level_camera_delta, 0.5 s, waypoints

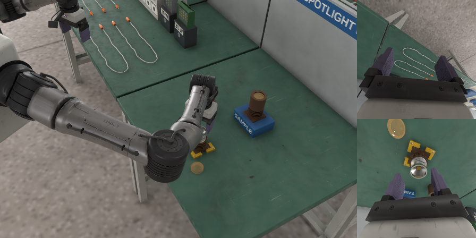R 77 927 848, 0 100 0, -87 0 49, 61. L -390 790 1193, 0 100 0, -81 0 58, 94. Base. Camera 1062, 0 73 69, 100 0 0

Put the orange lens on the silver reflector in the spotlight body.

R493541423500468500500 L500500500
